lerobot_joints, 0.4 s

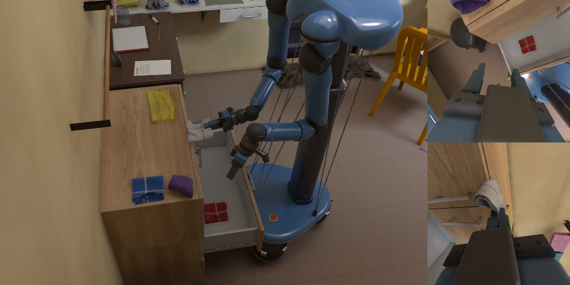R joints -52 -20 96 -83 -50 6, 426 -47 835, 97 1 -24, 24 0 97, 7. L joints 18 -20 132 6 -93 -52, 367 286 879, 35 0 -94, -54 -82 -20, 60. Torso joints 691. Base. Camera 643 1333 2124, -13 -70 -71, -98 17 1
{"right_j1.pos": -52.2, "right_j2.pos": -19.8, "right_j3.pos": 96.0, "right_j4.pos": -83.1, "right_j5.pos": -50.2, "right_j6.pos": 6.3, "right_grip.pos": 7, "left_j1.pos": 18.4, "left_j2.pos": -19.7, "left_j3.pos": 132.1, "left_j4.pos": 6.1, "left_j5.pos": -93.1, "left_j6.pos": -51.9, "left_grip.pos": 63, "t1.pos": 691.0, "forward.pos": 0.0, "left.pos": 0.0, "turn_left.pos": 0.0}

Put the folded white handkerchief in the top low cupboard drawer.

{"right_j1.pos": -56.3, "right_j2.pos": -23.2, "right_j3.pos": 103.6, "right_j4.pos": -73.9, "right_j5.pos": -55.0, "right_j6.pos": -1.5, "right_grip.pos": 7, "left_j1.pos": 18.3, "left_j2.pos": -19.7, "left_j3.pos": 132.2, "left_j4.pos": 6.1, "left_j5.pos": -93.1, "left_j6.pos": -51.9, "left_grip.pos": 63, "t1.pos": 691.0, "forward.pos": 0.1, "left.pos": -0.1, "turn_left.pos": 0.0}
